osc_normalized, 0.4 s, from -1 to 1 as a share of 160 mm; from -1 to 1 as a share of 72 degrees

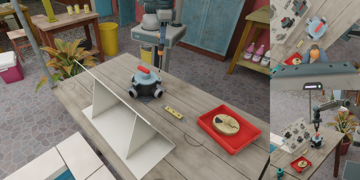R 590 335 302, -1 0 -100, -85 -53 1, 30. Camera 1201 613 581, -63 -44 -65, -55 83 -3

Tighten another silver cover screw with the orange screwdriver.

[0.078, -0.065, 0.095, 0.005, 0.000, 0.669, 0.63]
